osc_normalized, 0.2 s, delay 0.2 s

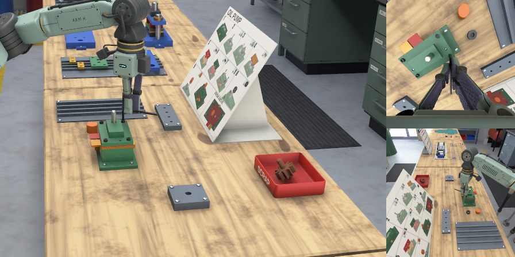R 705 72 106, 0 5 -100, 61 79 3, 4. Base. Camera 388 -1304 668, 31 86 -40, 95 -32 4

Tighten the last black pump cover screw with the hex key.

[-0.007, -0.007, -0.003, 0.001, -0.005, -0.145, 1.00, 0.000, 0.000, 0.000]
